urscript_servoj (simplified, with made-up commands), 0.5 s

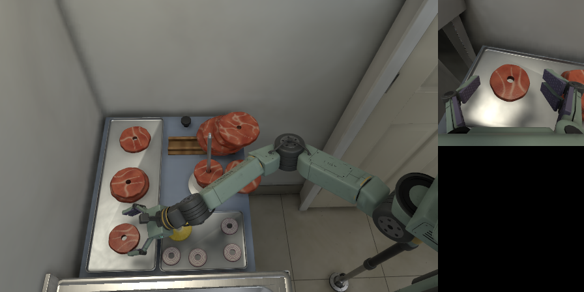R joints 8 74 -84 93 -142 53 38, 788 485 58, 55 61 -57, 78 -61 10, 112. Torso joints 607. Base. Camera 388 591 1089, 33 -43 -84, -75 -66 4
servoj([0.1467, 1.2931, -1.4710, 1.6195, -2.4713, 0.9204, 0.6700])
rq_move(17)
set_torso([0.607])
set_base([0.000, 0.000, 0.0000])

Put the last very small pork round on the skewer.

servoj([0.0935, 1.2612, -1.4825, 1.5125, -2.4955, 0.8568, 0.6514])
set_base([0.000, 0.000, 0.0002])
